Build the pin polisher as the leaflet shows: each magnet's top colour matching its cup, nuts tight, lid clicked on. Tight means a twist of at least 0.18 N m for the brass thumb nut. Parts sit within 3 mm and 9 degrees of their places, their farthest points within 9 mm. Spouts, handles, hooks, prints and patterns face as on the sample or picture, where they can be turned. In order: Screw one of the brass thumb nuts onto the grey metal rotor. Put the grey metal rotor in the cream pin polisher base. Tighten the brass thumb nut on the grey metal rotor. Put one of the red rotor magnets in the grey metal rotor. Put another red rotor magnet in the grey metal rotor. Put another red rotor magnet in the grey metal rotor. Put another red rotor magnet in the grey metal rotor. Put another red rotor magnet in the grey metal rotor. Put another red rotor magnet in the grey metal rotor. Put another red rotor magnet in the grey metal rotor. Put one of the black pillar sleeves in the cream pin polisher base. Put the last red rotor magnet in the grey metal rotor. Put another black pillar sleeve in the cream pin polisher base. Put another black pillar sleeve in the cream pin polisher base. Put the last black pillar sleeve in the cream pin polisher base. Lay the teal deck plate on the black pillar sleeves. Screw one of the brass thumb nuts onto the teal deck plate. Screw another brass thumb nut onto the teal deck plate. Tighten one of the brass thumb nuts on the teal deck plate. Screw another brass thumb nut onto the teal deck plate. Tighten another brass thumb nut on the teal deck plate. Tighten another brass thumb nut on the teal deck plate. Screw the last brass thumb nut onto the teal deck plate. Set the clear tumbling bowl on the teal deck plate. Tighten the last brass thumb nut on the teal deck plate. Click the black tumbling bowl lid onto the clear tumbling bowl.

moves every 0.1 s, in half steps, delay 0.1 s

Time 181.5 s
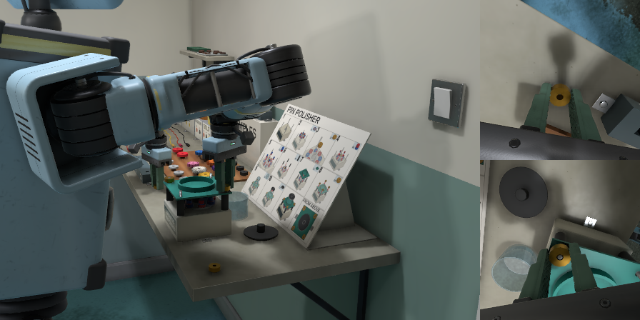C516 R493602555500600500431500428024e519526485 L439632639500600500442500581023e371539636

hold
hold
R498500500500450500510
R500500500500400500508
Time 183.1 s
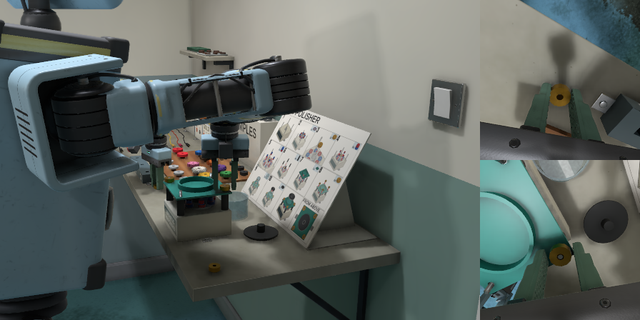C516 R493602555500600500598500519032e520532484 L439632639500600500442500581023e371539636

R500500500500388500500
R500500500500388500500e500500498
R500500500500386500500
R500500500500386500500
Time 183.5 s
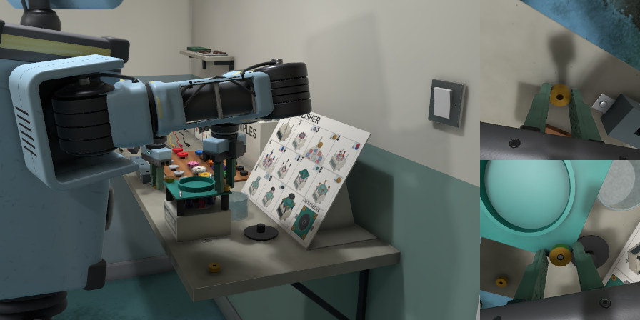C516 R493602555500600500551500586032e520533484 L439632639500600500442500581023e371539636

R500502498500386500500
R500500500500386500500
R500500500500388500500
R500500500500388500500
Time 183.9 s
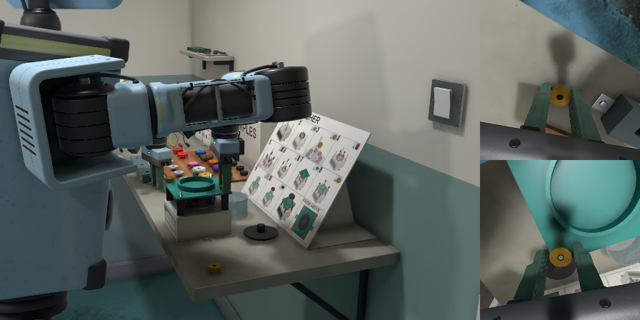C516 R493602555500600500468500595032e521534484 L439632639500600500442500581023e371539636

R500500500500386500500
R500500500500386500500e500496502
R500500500500386500500
R500500500500386500500
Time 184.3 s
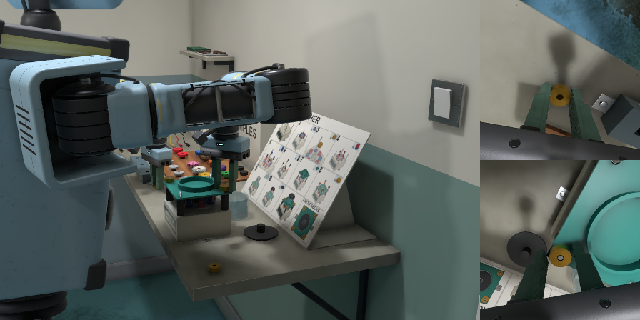C516 R493602555500600500408500538032e521535484 L439632639500600500442500581023e371539636

R500500500500390500500
R500500500500426500500
R500500500500470500500
hold
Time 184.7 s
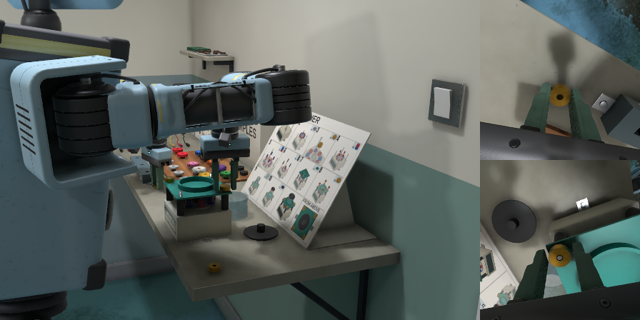C516 R493602555500600500403500474032e521536483 L439632639500600500442500581023e371539636

hold
R500500500500548500486
R500500500500596500500
R500500500500612500500e499492504
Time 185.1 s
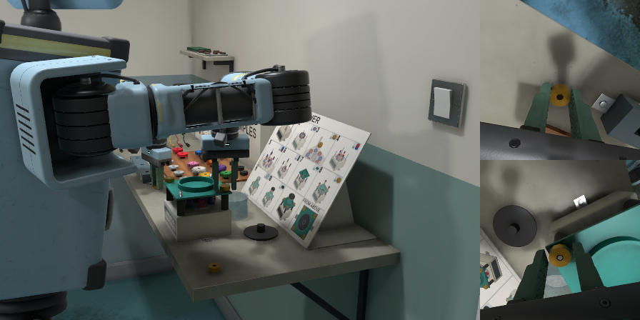C516 R493602555500600500400500498032e521536483 L439632639500600500442500581023e371539636

R500500500500612500500
R500500500500614500500
R500500500500614500500
R500500500500614500500
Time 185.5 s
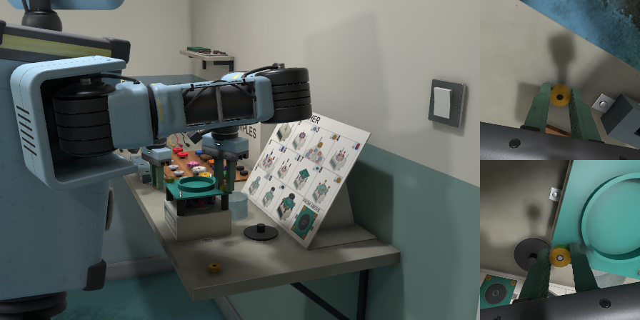C516 R493602555500600500433500574025e521535484 L439632639500600500442500581023e371539636

R500500500500614500500e498490502
R500500500500612500500
R500500500500612500500
R500500498500614500500
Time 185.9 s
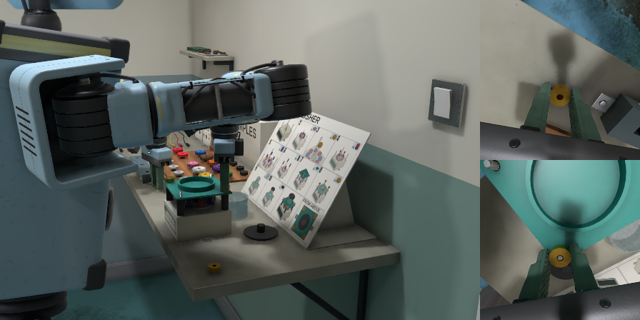C516 R493602555500600500511500599025e521534484 L439632639500600500442500581023e371539636

R500500498500614500500e500492500
R500500498500614500500
R500500498500614500500
R500500498500614500500
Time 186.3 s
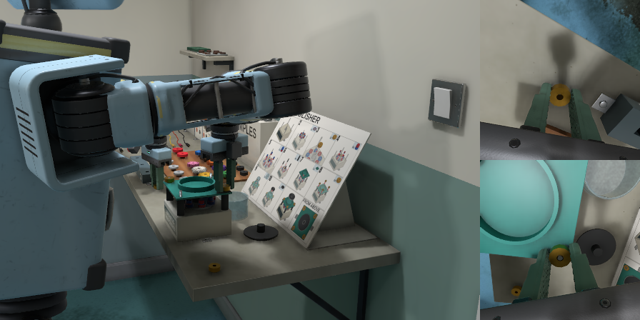C516 R493602555500600500582500557025e521533484 L439632639500600500442500581023e371539636

R500500498500614500500e498490500
R500500498500612500500
R500500498500612500500
R500500498500614500500
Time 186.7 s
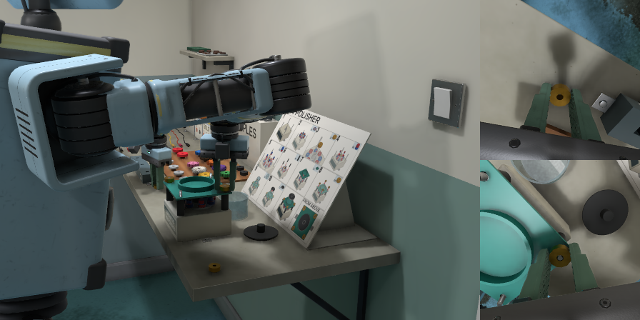C516 R493602555500600500597500476025e520531484 L439632639500600500442500581023e371539636

R498500498500614500500e500488500
R498500498500614500500
R498500498500612500500
R498500498500612500500
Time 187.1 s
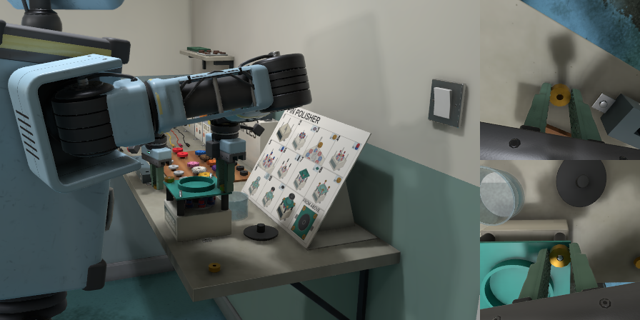C516 R493602555500600500545500411025e520530485 L439632639500600500442500581023e371539636

R498500500500614500500e496486501
R498500500500614500500
R498500500500614500500
R498500500500614500500
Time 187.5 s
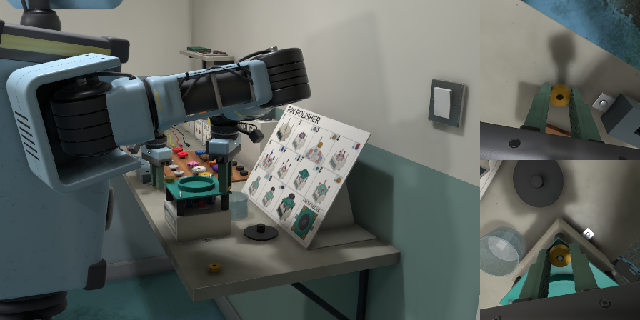C516 R493603555500600500462500408025e519528485 L439632639500600500442500581023e371539636

R498500500500578500500
R498500500500532500500
hold
hold
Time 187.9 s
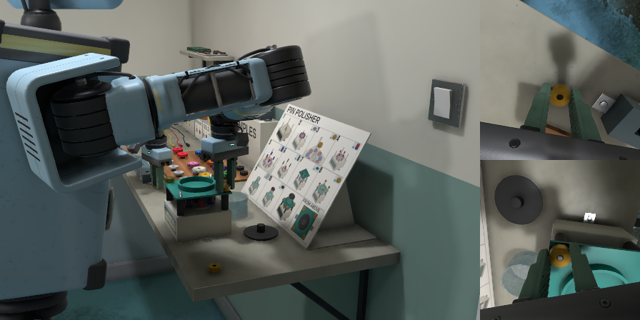C516 R493603555500600500424500434025e519527485 L439632639500600500442500581023e371539636

R498500500500456500510
R498500500500410500507
R500500500500394500500
R502500500500394500500e502502498
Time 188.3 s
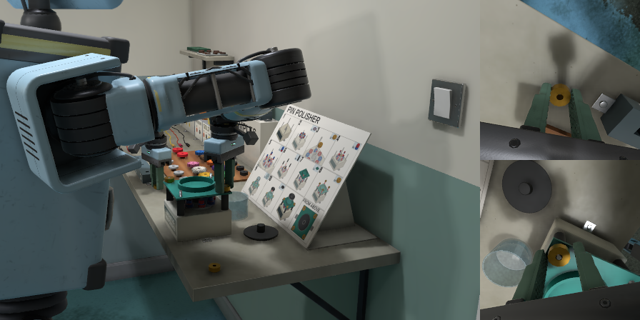C516 R493603555500600500458500409032e519528485 L439632639500600500442500581023e371539636

R502500500502396500500
R500500500502396500500
R500498500500394498500
R500500500500394498500
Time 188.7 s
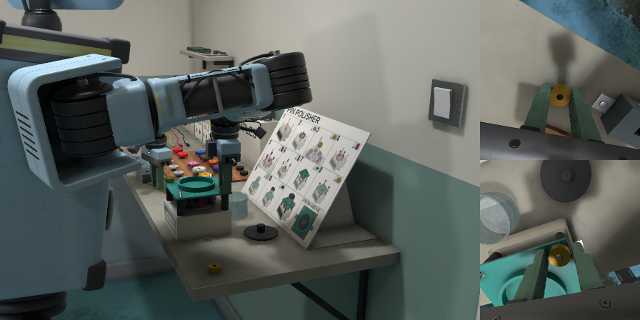C516 R493602555500600500535500406032e520529484 L439632639500600500442500581023e371539636

R498500500500396500500
R500500500500396500500
R500500500500394500500
R500500500500394500500e500502500
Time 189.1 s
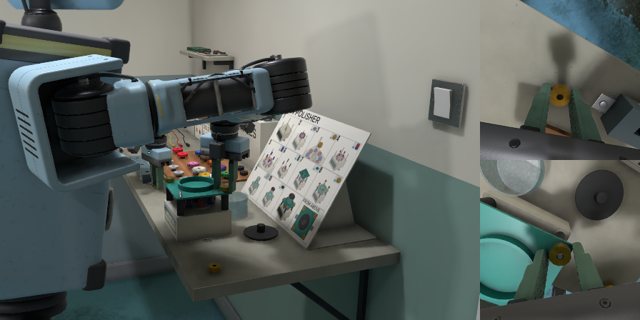C516 R493602555500600500591500459032e520531484 L439632639500600500442500581023e371539636

R500500500500396500500
R500500500500402500500
R500502500500438500500
R502500500500478500500
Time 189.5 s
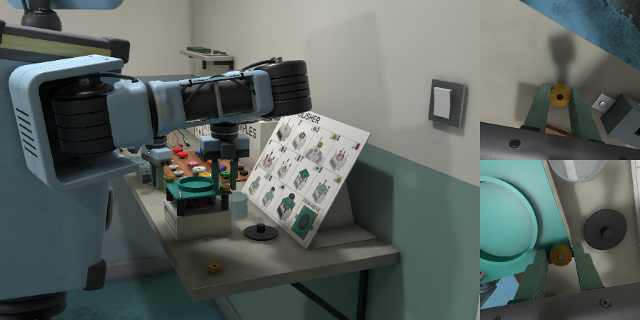C516 R493603555500600500595500531032e520532484 L439632639500600500442500581023e371539636

hold
hold
R500500500500546500486
R500500500500590500500
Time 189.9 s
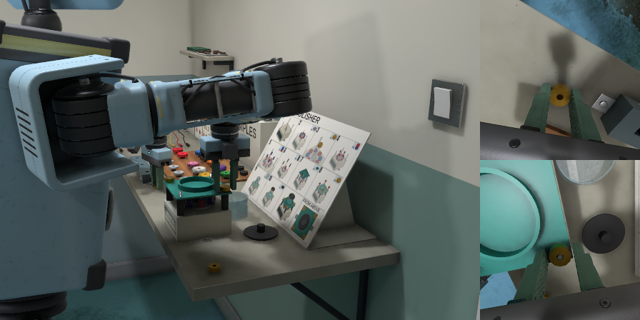C516 R493602555500600500595500531030e521532484 L439632639500600500442500581023e371539636

R500500500500604500500e498490502
R500500500500604500500
R500500500500606500500
R500500500500602500500
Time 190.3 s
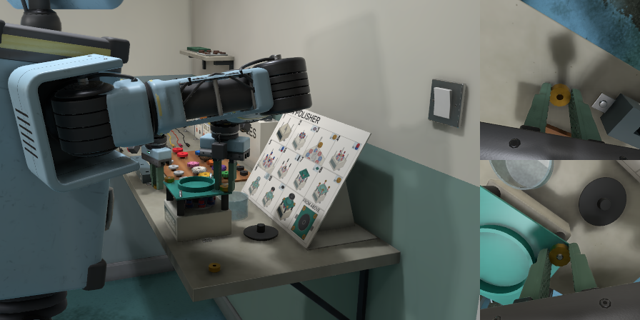C516 R493603555500600500589500455023e520531484 L439632639500600500442500581023e371539636

R500500500500576500500
R500500500500550500500e498490502
R500500500500538500500
R500500500500536500500
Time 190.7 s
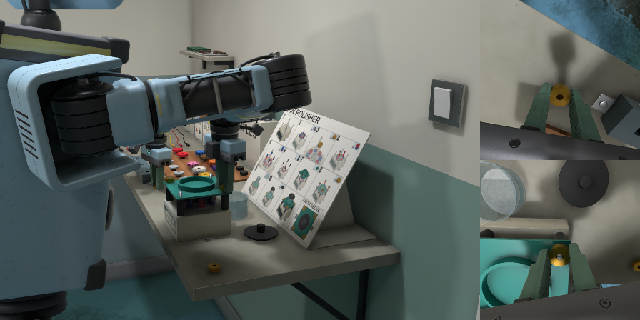C516 R493603555500600500555500416023e520530484 L439632639500600500442500581023e371539636

R500500500500536500500
R500500500500538500500
R500500500500538500500
R500500500500536500500
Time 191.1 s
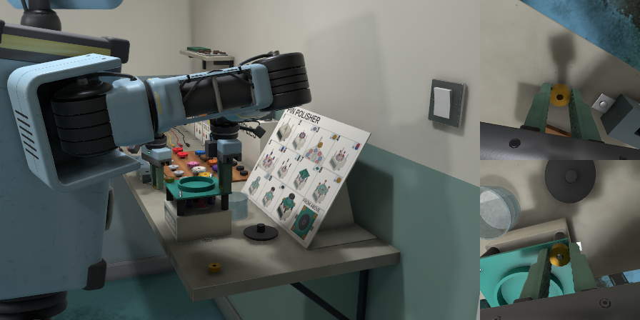C516 R493603555500600500530500405023e520529485 L439632639500600500442500581023e371539636

R500500500500526500500
R500500500500494500500
hold
hold
